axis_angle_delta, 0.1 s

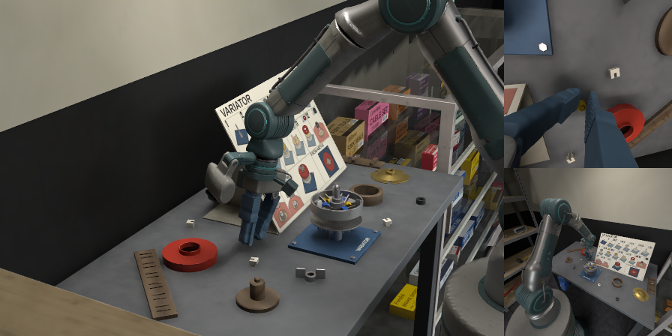R 536 209 30, 4 22 -97, -2 98 22, 13. Base. Camera -420 1112 719, 67 -64 -38, -70 -72 -1

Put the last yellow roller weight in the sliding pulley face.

position: -0.3 -0.1 0.9; rotation: -0.37 0.24 0.90 10.6; gripper: 0.9
base: 0.0 0.0 0.0
